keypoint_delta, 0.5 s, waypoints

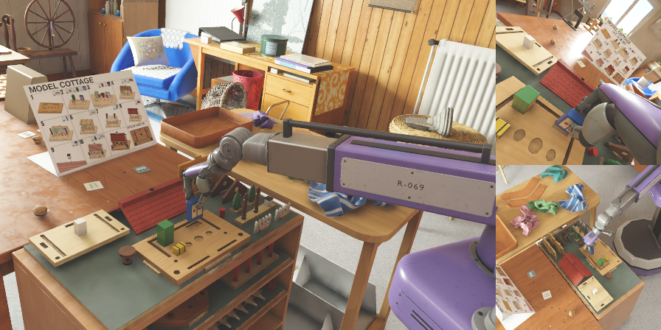R -78 586 964, 0 100 -1, -76 0 65, 13, tips 15 34 121, 24 63 123, 6 62 122, -8 29 64, -17 31 57. Base. Camera 692, 5 43 90, 99 -10 0

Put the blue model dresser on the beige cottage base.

R500516504490501509510501493t502513495i499493498m500494497r500500499l501500501 B500500500
